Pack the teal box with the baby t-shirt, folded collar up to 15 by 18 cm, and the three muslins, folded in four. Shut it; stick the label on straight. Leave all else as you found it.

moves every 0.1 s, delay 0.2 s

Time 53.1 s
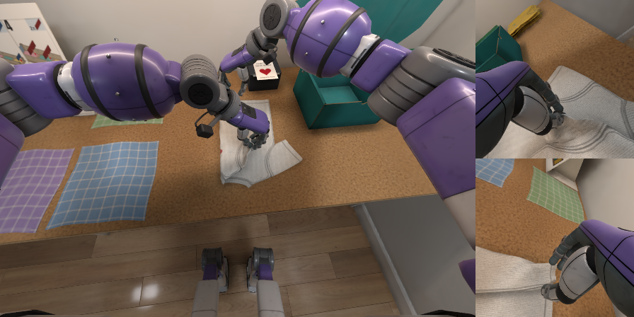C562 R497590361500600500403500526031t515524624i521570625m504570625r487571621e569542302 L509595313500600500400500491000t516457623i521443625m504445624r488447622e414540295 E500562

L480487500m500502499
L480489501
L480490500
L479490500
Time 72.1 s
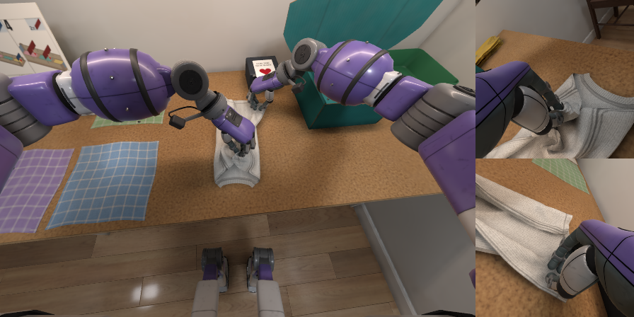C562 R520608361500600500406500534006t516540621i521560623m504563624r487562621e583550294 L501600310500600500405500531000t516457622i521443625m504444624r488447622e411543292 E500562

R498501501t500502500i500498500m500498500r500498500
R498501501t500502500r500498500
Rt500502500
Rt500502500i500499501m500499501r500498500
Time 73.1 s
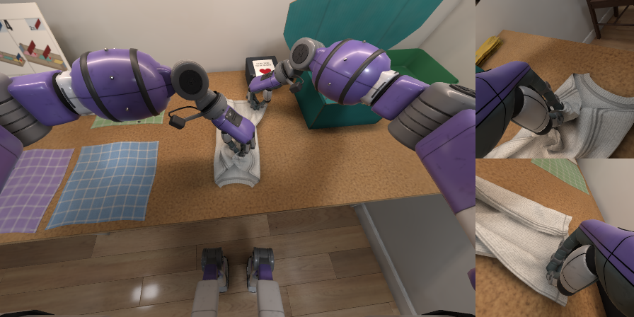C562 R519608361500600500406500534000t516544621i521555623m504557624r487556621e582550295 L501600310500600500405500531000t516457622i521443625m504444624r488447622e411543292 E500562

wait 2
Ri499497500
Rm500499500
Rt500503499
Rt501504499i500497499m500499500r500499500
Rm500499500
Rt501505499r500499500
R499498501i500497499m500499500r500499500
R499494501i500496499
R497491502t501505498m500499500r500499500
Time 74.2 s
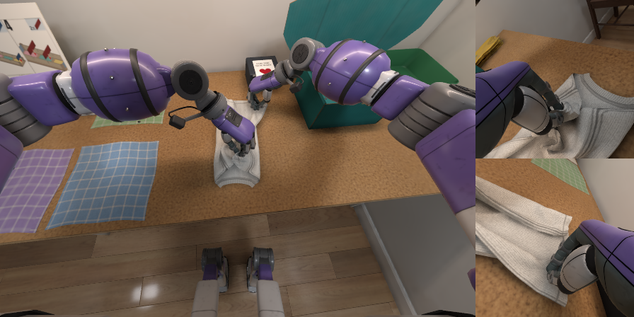C562 R519608361500600500406500534000t516545621i521555624m504555624r487554621e582550295 L501600310500600500405500531000t516457622i521443625m504444624r488447622e411543292 E500562

R495489503m500499500r500499500
R492489503500495500500t499493503i500502501m500502502r500499500
R491490504500490500500t499496503i500498501m500498502r500495500
R490494504500487500500m500497501
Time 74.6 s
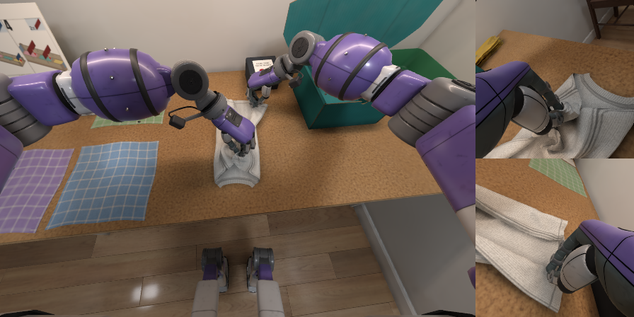C562 R517604362500600500406500533000t516545621i521555624m504554624r487553621e581549296 L501600310500600500405500531000t516457622i521443625m504444624r488447622e411543292 E500562

R489497504500487500500t500502501i500495500m500495500r500495500
R488500503500488500500t500501500i500499500m500499500r500501500
R491502502500491500500t501507498i500496499m500498499
Rt502513495i499492497m500496498
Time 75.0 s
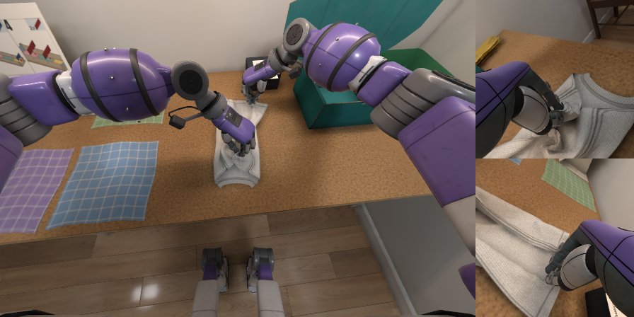C562 R513602364500600500401500516000t515541625i521553626m504551626r487548621e574548299 L501600310500600500405500531000t516457622i521443625m504444624r488447622e411543292 E500562

Rt502513495
R500500501t501503499i500497499m500499500
hold
Ri500497499
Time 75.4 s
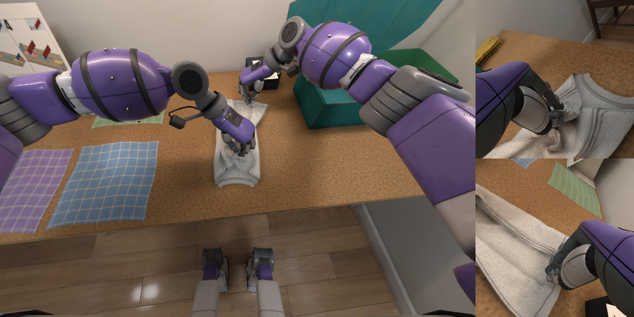C562 R511602364500600500401500510000t515544624i521553626m504550625r487550622e569548301 L501600310500600500405500531000t516457622i521443625m504444624r488447622e411543292 E500562

hold
R503493497t500502499i499498499m500500499r500502500 L500502500
R508483492t501500500i499499500m500501500 L499505500
R514475487500502500500t500493500i500506500m500508500r500508500 L499506500
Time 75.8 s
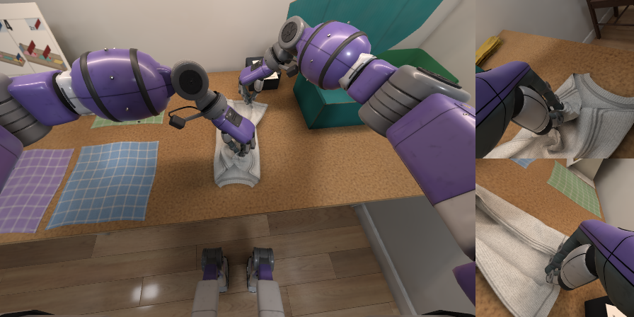C562 R511602364500600500401500510000t515543624i521553626m504551625r487550622e569548301 L501600310500600500405500531000t516457622i521443625m504444624r488447622e411543292 E500562

R519473484500503500500t500497500i500501499m500503500r500503500 L499506500
R524473481500506500500t500493500i500506499m500507500r500507500 L499504500t500495498i499506498m501501500r500499500
R527475479499510500500t500497500i500502500m500502500r500502500 L498501501t499502500i499502499m500499500r500496500
R530478477499512500500t500493500i500507500m500507500r500507500 L497499501t499510502i500497500m500495501r500492500
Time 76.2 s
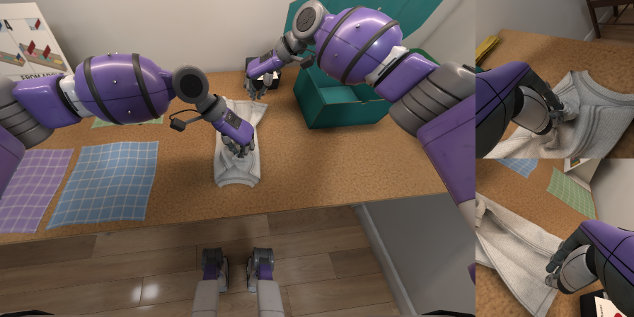C562 R517592359500600500401500513002t515539624i521555625m504555625r487556621e579545298 L500602310501600500405501531000t516457622i521443625m504444624r488447622e411545292 E500562

R531479476500512501500t500497500i500502500m500502500r500502500e541488474 L497499501t499509502i500498500m500496501r500494500
R533482475500513501500t500493500i500507500m500507500r500507500e540486471 L497499501t499512502i500493501m500493501r500492500
R533487474499513500500t500498500i500502500m500502500r500502500 L497498501t500504501i500498501m500498501r500498500
R531493473499513500500t500493500i500507500m500507500r500507500 L497498501t500507500i500494500m500494500r500494500
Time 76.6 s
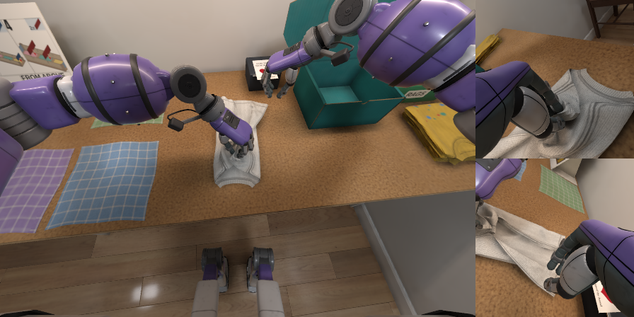C562 R530582349500600501405500530013t515533624i521561625m504561625r487561621e597541288 L499602311501600500405501531009t515465624i521441625m504440625r488440622e411545291 E500562

R528497472499513500500t501492500i500508500m500508500r500508500 L497499501i500495500m500495500r500495500
R528499470500514500500
R527500469500514500500 L499499500t500501500i500499500m500499500r500499500
R527500468499515500500 L499491500t500504500i500497500m500497500r500497500
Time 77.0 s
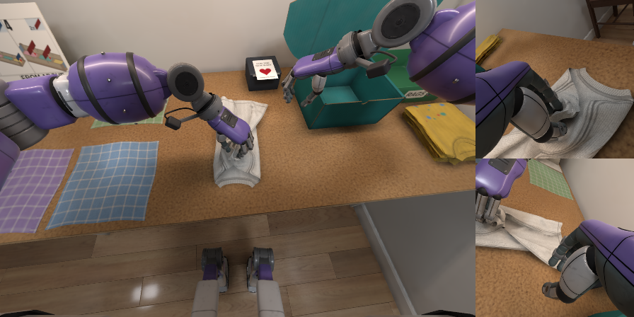C562 R543580337500600500413500549030t515525624i521569625m504570625r487570621e612537273 L498602311501600500405501531024t515473624i521434626m504434625r488433622e410544291 E500562

R525500468499515500500 L499482501t500501500i500499500m500499500r500499500
R521500473500512500500 L500479504500498500500t500505500i500495500m500495500r500495500
R515501479500509500500 L501480507500496500500
R508501489 L506484514500494500500
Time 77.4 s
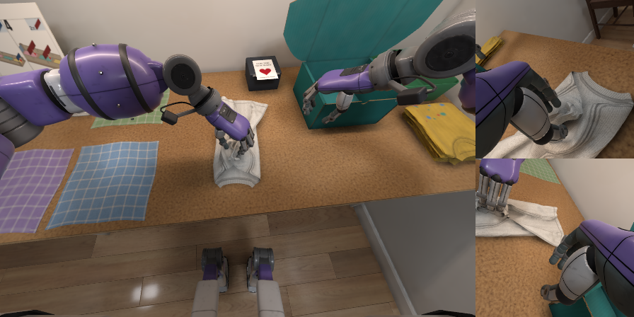C562 R554580324500600500425500566034t515522624i521572625m504572625r487572621e622533256 L497597312501600500405501531028t515475624i521432626m504431625r488431622e409543291 E500562

R503501496499502500500 L511488523500493500500e512491510
L516492531500492500500
L520494536500491500500
L521495537500491500500
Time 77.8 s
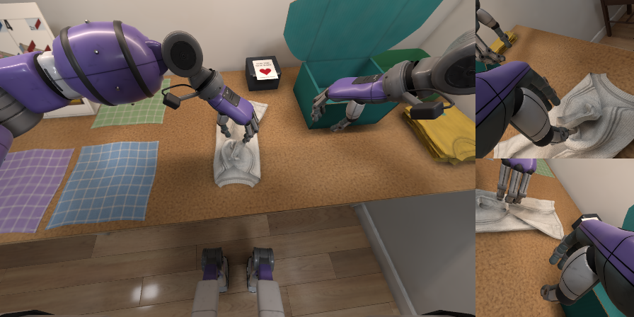C562 R557580320500600500430500571034t515522624i521572625m504572625r487572621e624531248 L501590319501600500403500522035t515478624i521428626m504428625r488427622e411539293 E500562

L521497536500491500500
L520500535501492500500
R500500500 L518503534501493500500e528498511
L517506533501493500500
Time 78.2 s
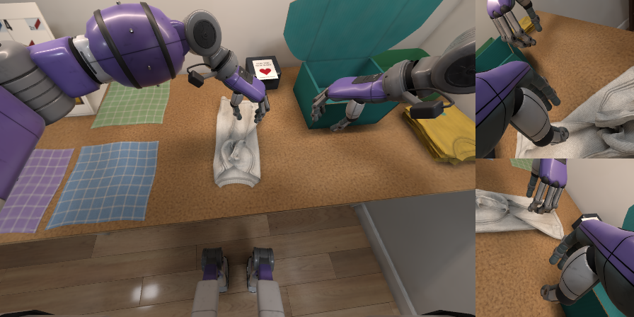C562 R557580320500600500430500571034t515522624i521572625m504572625r487572621e624531248 L509589334500600499400500510035t515478624i521428626m504428625r488427622e422538299 E500562

L518508533501493500500
L517511531501493500500
L516514529500493500500
L513517525500494500500
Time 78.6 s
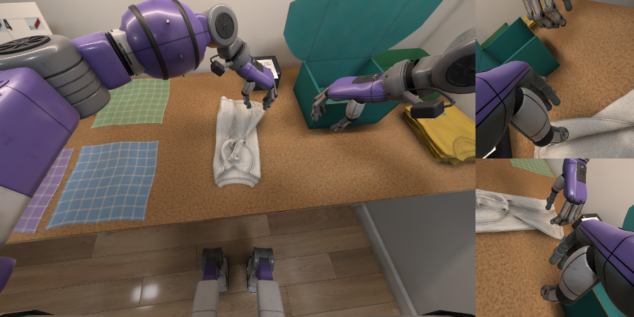C562 R557580320500600500430500571034t515522624i521572625m504572625r487572621e624531248 L517591348500600500400500500036t515478624i521428626m504428625r488427622e435539303 E500562

L510520520501496500500
L506520514501497500500
L503518508
L501511503
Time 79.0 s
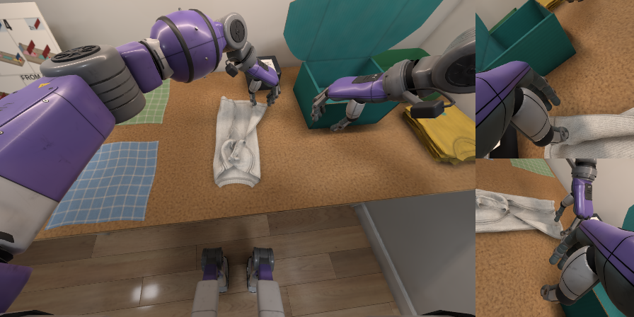C562 R557580320500600500430500571034t515522624i521572625m504572625r487572621e624531248 L522599358500600499400500492036t515478624i521428626m504428625r488427622e448542305 E500562

L500505501
hold
hold
L502506499
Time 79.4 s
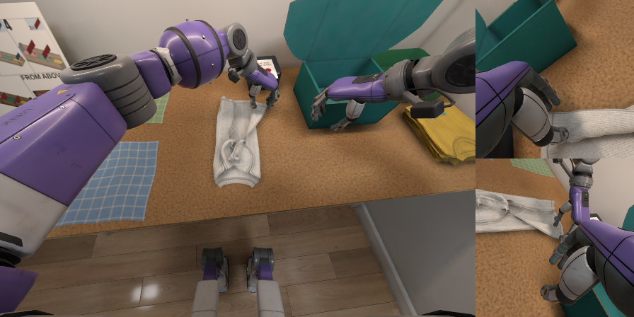C562 R557580320500600500430500571034t515522624i521572625m504572625r487572621e624531248 L522603359500600500400500491036t515478624i521428626m504428625r488427622e452545304 E500562

L504512499
L504511499
L502506500
L500505500
L500505500
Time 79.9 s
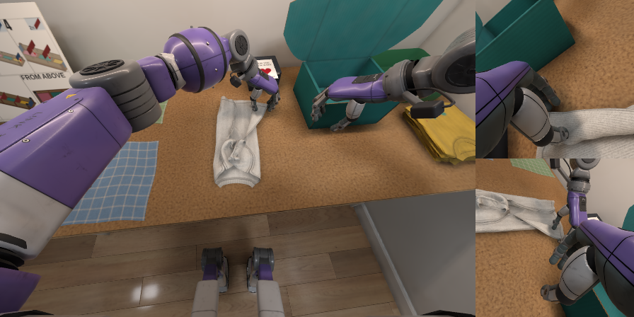C562 R557580320500600500430500571034t515522624i521572625m504572625r487572621e624531248 L523606359500600500400500491036t515478624i521428626m504428625r488427622e454546304 E500562

hold
hold
L499502500
Lt501500500
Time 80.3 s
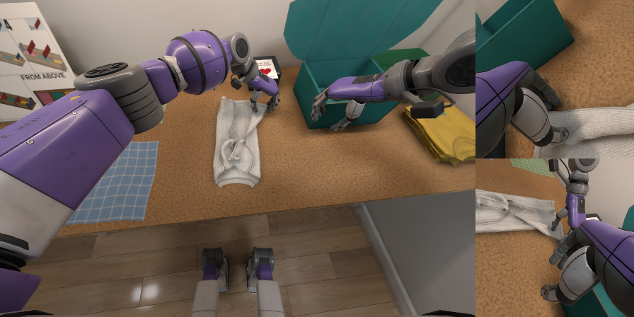C562 R557580320500600500430500571034t515522624i521572625m504572625r487572621e624531248 L524607359500600500400500491036t515479624i521428626m504428625r488427622e454547303 E500562

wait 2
L499502500t500498500i500502500m500501500r500505500
L498502500t501492499i500505499m500502499r500506500
L497502500t501487498i500508498m500504499
L497502499t501486497i500508498m500504499r500503499
L497501499m500504500r500503500
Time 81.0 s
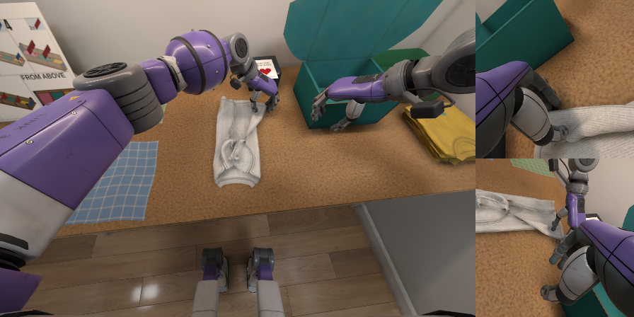C562 R557580320500600500430500571034t515522624i521572625m504572625r487572621e624531248 L523607359500600500400500491030t515475624i521431625m504429625r488432622e454547303 E500562

L497501500t500493499i500504500m500504500r500503500e496496500
L497500500i500503500r500503500e497496501
L497500500t500496500i500504500m500504500r500503500
Lt500496499i500504499m500504499r500504500
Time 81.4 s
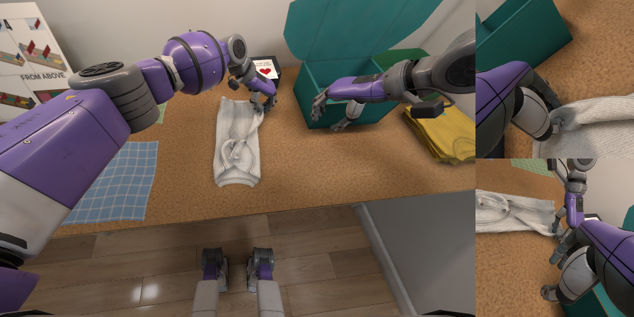C562 R557580320500600500430500571034t515522624i521572625m504572625r487572621e624531248 L522608359500600500400500491011t516462621i521439624m504434624r488436622e453547303 E500562

L498500500t500496499i500504499m500504499r500504500
L497500500i500503500m500503500r500504500
L497500500t500497499m500502500
L497500500i500503500m500502500r500502500
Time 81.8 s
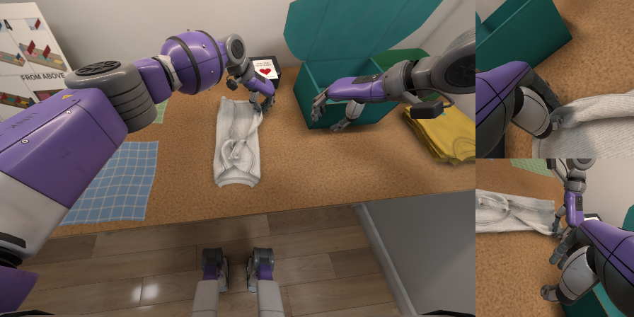C562 R557580320500600500430500571034t515522624i521572625m504572625r487572621e624531248 L521608359500600500400500491003t516459621i521443623m504439624r488440622e452547304 E500562

Lt500496499i499504499m500502500r500502500
Lm500502500
Lm500502500r500502500
Lt501495499i500505499
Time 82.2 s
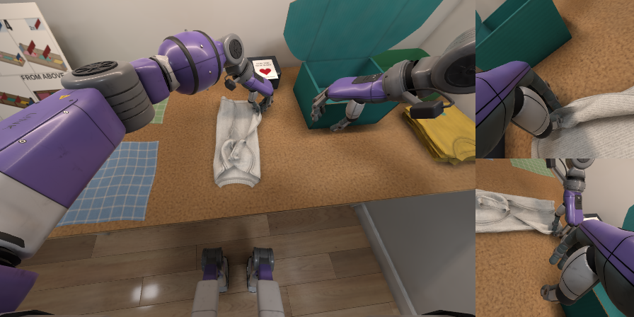C562 R557580320500600500430500571034t515522624i521572625m504572625r487572621e624531248 L520608359500600500400500491001t515458621i520443624m504441624r488443622e450547304 E500562

Lm500502500
Lm500502499r500501500
Lt501494498i500506498m500503499r500502500
hold
hold
Lt501493498
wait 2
Li499507498r500501500
Lm500503500
hold
L499500500t501492497r500501500
L498498501i500508497
L497495502
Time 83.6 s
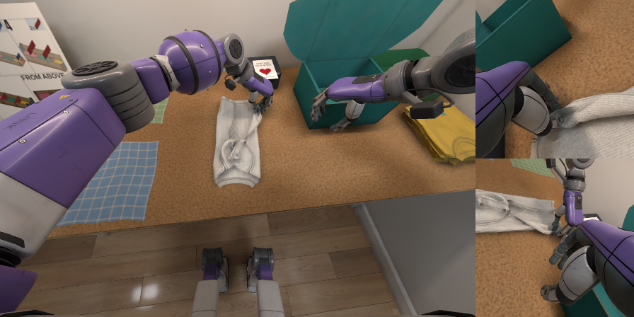C562 R557580320500600500430500571034t515522624i521572625m504572625r487572621e624531248 L520608359500600500400500491000t515458622i520443625m504444625r488447622e450547304 E500562

L496491503m501503498
L495489504
L493490504500499500500
L492492505500498500500m500502499r500501500
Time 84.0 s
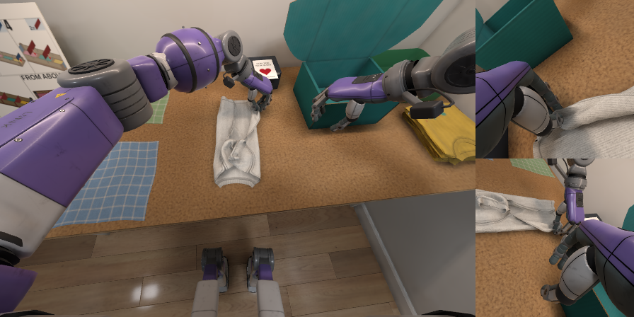C562 R557580320500600500430500571034t515522624i521572625m504572625r487572621e624531248 L519606360500600500400500491000t516458622i521444625m504444625r488447622e449546304 E500562

L490493505500496500500
L489494505500494500500
L489496505500494500500
L489499505500494500500
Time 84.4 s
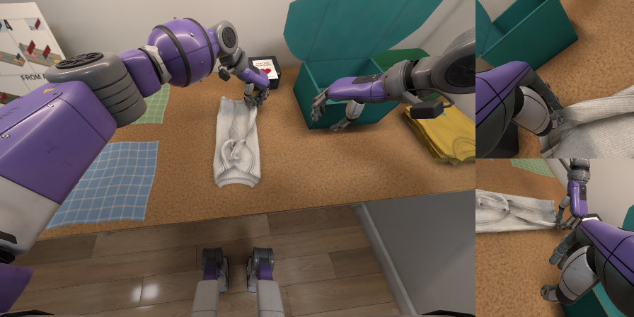C562 R557580320500600500430500571034t515522624i521572625m504572625r487572621e624531248 L515602362500600500401500488000t516458622i521444625m504444624r488448622e447544304 E500562

L490502505500494500500
L491505505500494500500
L493506504500496500500
L495506503500497500500
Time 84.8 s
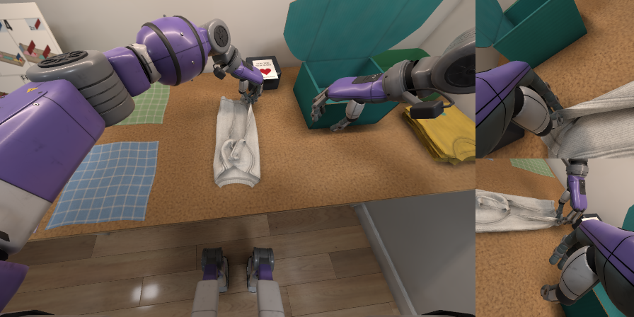C562 R557580320500600500430500571034t515522624i521572625m504572625r487572621e624531248 L511601364500600500402500479000t516458622i521444625m504444624r488448622e442543304 E500562

L497504502
hold
hold
hold
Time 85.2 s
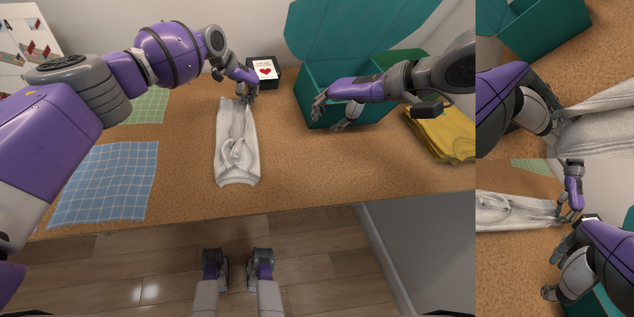C562 R557580320500600500430500571034t515522624i521572625m504572625r487572621e624531248 L509604365500600500403500475000t516458622i521444625m504444624r488448622e441544303 E500562

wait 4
L504500499
L508501498
L508503498
L505504498
L502505499
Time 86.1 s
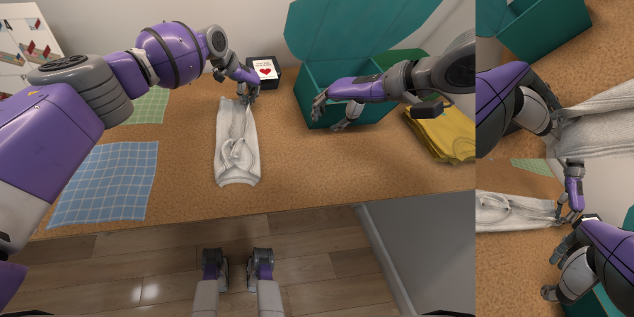C562 R557580320500600500430500571034t515522624i521572625m504572625r487572621e624531248 L510604365500600500403500475000t516458622i521444625m504444624r488448622e442545303 E500562

L500505499
L499504499t500495499i500505499m500501500r500498500
L497501499t500503501i500500499m500497501r500494500
L497500499t499509502i500495500m500495501r500491499
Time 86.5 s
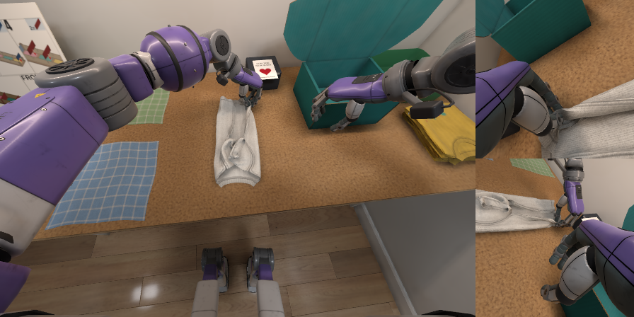C562 R557580320500600500430500571034t515522624i521572625m504572625r487572621e624531248 L511606364500600500403500475000t516458622i521444625m504444624r488448622e443546303 E500562

L497499499i500496500m500497500
L497499499t500511501i500493501m500494500r500492500
L496499499t500504500i500498500m500498500r500497500
L496499500t500506500i500494500m500494500r500494500
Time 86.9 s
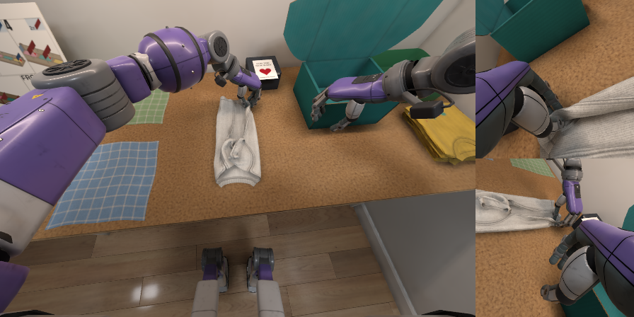C562 R557580320500600500430500571034t515522624i521572625m504572625r487572621e624531248 L510606364500600500403500475009t515465624i521440625m504440625r488440621e441546303 E500562

L497499499t500502500i500498500m500498500r500498500
L497499499t500506500i500494500m500494500r500494500
L497499499t500503500i500498500m500497500r500498500
L497499500t500506500i500494500m500494500r500495500
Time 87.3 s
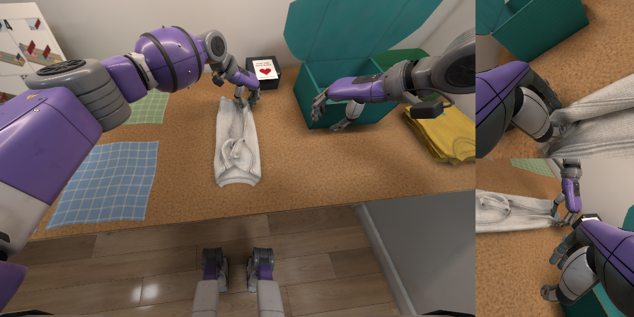C562 R557580320500600500430500571034t515522624i521572625m504572625r487572621e624531248 L509605363500600500403500475021t515471624i521435625m504435625r488434621e440546303 E500562

L498499500i500496500
hold
hold
hold
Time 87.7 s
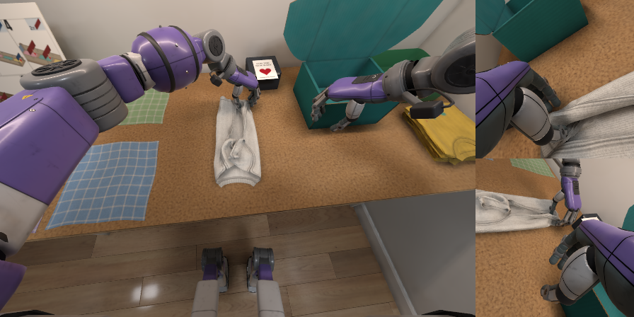C562 R557580320500600500430500571034t515522624i521572625m504572625r487572621e624531248 L508605363500600500403500475032t515476624i521429625m504429625r488429621e439546303 E500562

hold
L497493499e495492501
L494486499500499500500
L489479500500494500500
L486477499500490500500
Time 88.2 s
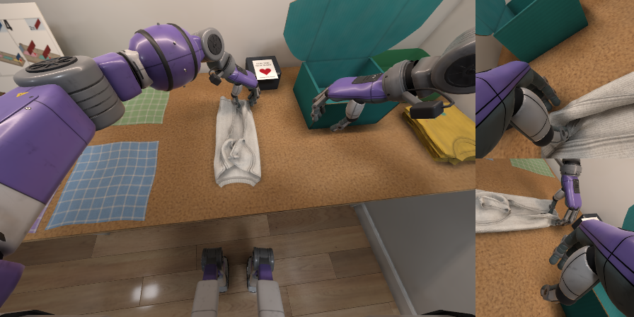C562 R557580320500600500430500571034t515522624i521572625m504572625r487572621e624531248 L507603363500600500403500475034t515478624i521429625m504428625r488429621e438545303 E500562

L484477500500487500500
L483481499500485500500
L482489499500484500500
L482496500500484500500
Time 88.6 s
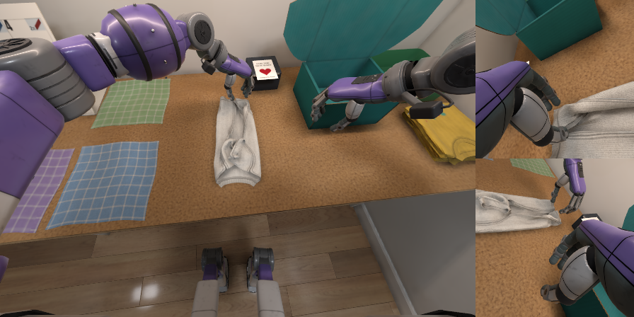C562 R557580320500600500430500571034t515522624i521572625m504572625r487572621e624531248 L501594363500600500408500460034t515478624i521429625m504428625r488429621e429539302 E500562

L483500501499484500500
L483501501499484500500e485491494
L482502502500484500500
L482502502500485500500
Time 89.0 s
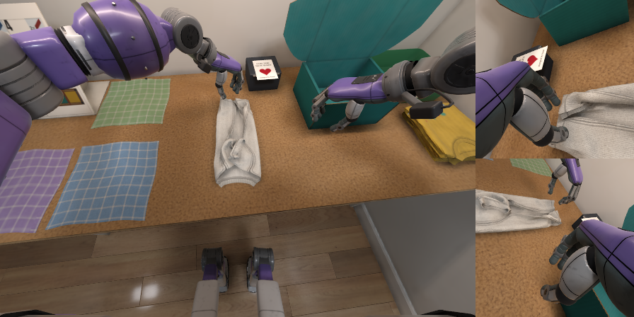C562 R557580320500600500430500571034t515522624i521572625m504572625r487572621e624531248 L493592363500600500420500439034t515478624i521429625m504428625r488429621e421535299 E500562

L486502502500488500500
L490503501500492500500
L495502501500496500500
hold
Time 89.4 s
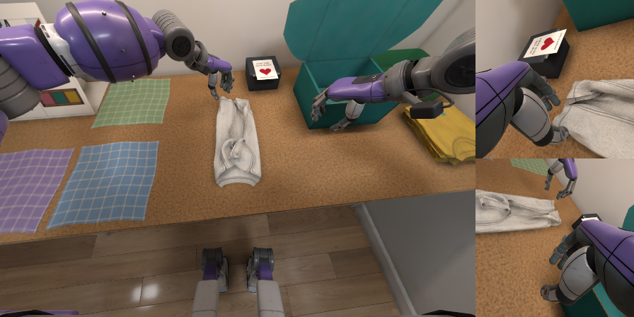C562 R557580320500600500430500571034t515522624i521572625m504572625r487572621e624531248 L487593364500600500434500425034t515478624i521429625m504428625r488429621e416532297 E500562

hold
R492501506500501500500t500499500i500501500m500501500 L499500501500499500500t500501500i500499500m500499500r500499500
R483501512500502500500 L498501501
R475502518500503500500 L497503502500499500500r500499500
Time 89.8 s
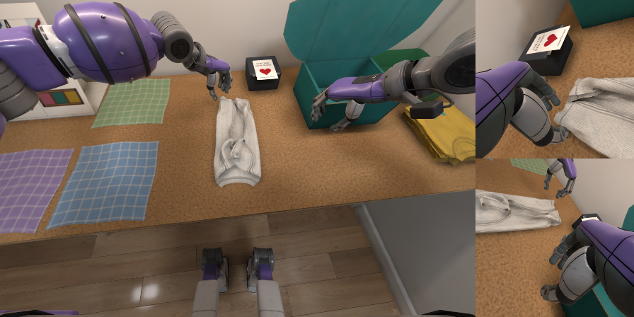C562 R557580320500600500430500571034t515522624i521572625m504572625r487572621e624531248 L486593364500600500436500423034t515478624i521429625m504428625r488429621e415533297 E500562

R471504522500504500500 L496503502500498500500
R469505524500504500500e483509536 L496503502500498500500
R469505524500505500500 L496502502500498500500
R470505525501505500500 L496502503500498500500
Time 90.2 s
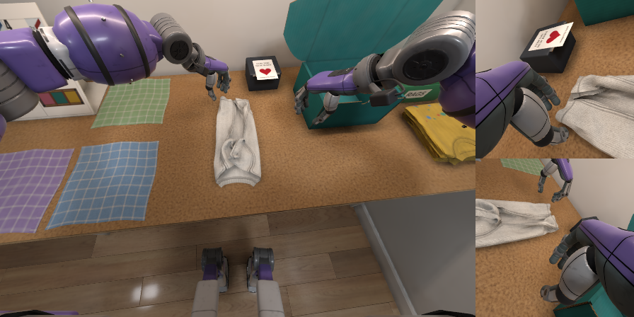C562 R546581328500600500433500574036t515522624i521572625m504573625r487572621e620535260 L484594364500600500438500422036t515478624i521428625m504427625r487427621e414533296 E500562

R471506525501504500500 L496502503500498500500
R471506526500504500500 L496503502500498500500
R471507526500505500500 L495503502500498500500
R471508528501505500500 L495503502500498500500
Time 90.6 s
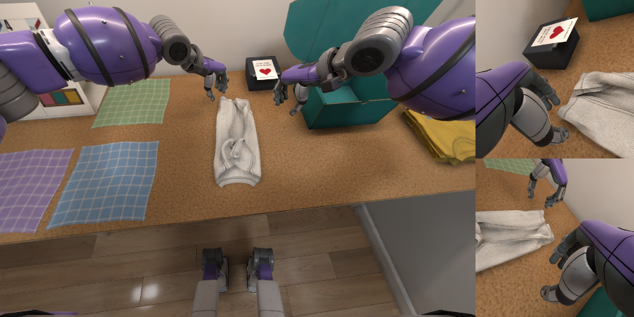C562 R533584339500600500438500579036t515522624i521572625m504573625r487572621e611539274 L483595365500600500440500420036t515478624i521428625m504427625r487427621e414533296 E500562

R472508528501504500500 L496502502500498500500
R472509528501504500500 L496502502500498500500
R473510528501505500500e469504522 L496503503500498500500
R475512528500505500500 L495503503500497500500
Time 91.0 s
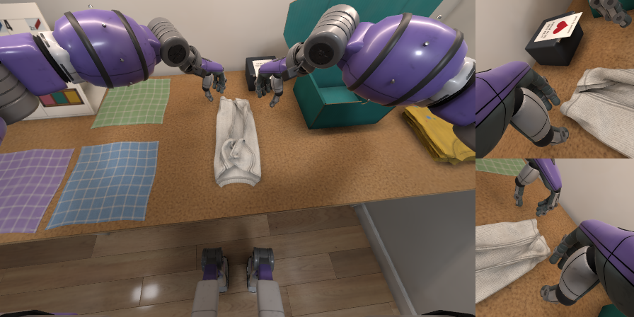C562 R521587350500600499444500583036t515522624i521572625m504573625r487572621e598543286 L481596366500600500442500418036t515478624i521428625m504427625r487427621e414534296 E500562

R477513527501504500500 L496503502
R479517526501503500500 L496503502500498500500
R483520525 L496502502500498500500
R487519520 L497502502500498500500
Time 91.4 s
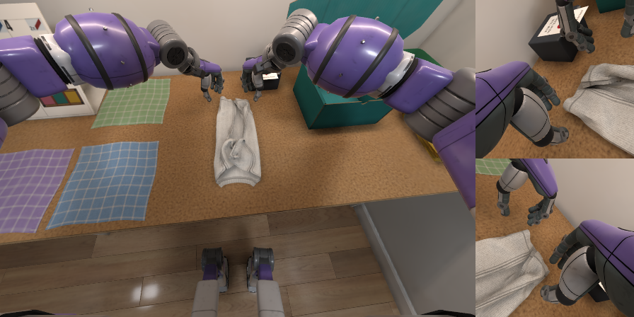C562 R511592362500600500449500586036t515522624i521572625m504573625r487572621e585545295 L479598367500600500445500417036t515478624i521428625m504427625r487427621e413535295 E500562

R493515512 L498501501
R497508506 L499500500
R499503502
L500500500
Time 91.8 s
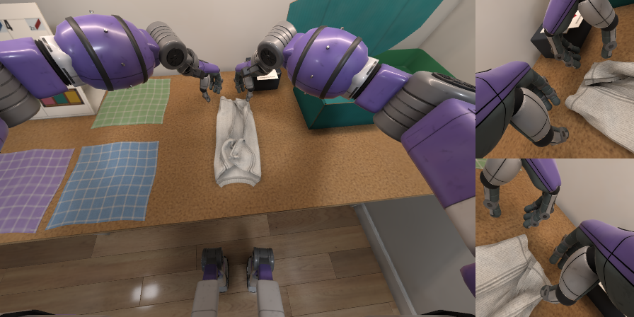C562 R506599369500600500450500586036t515522624i521572625m504573625r487572621e575548298 L478598368500600500447500415036t515478624i521428625m504427625r487427621e413535295 E500562

hold
R500501500500501500500
R500506500498501499500
R499512500497500498500
R498515500496500498500
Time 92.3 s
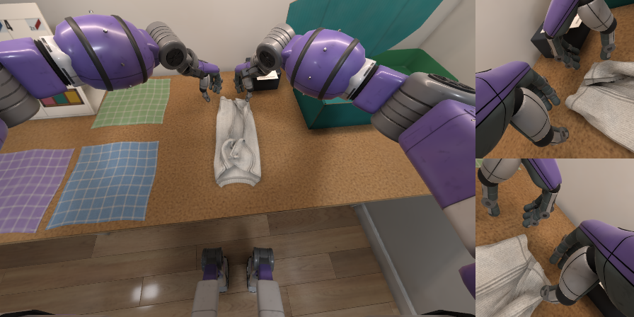C562 R506600370500600500450500587036t515522624i521572625m504573625r487572621e574549299 L478598368500600500447500415036t515478624i521428625m504427625r487427621e413535295 E500562

R497515500496500498500
R499511500
R499507500
R500505500
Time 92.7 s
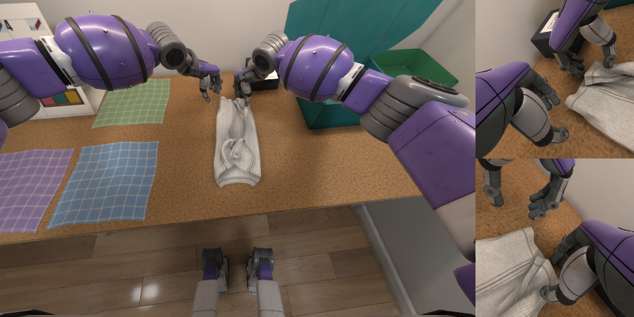C562 R505606369503600494450507587036t515522624i521572625m504573625r487572621e570550299 L478598368500600500447500415036t515478624i521428625m504427625r487427621e413535295 E500562

R500504500
hold
hold
hold
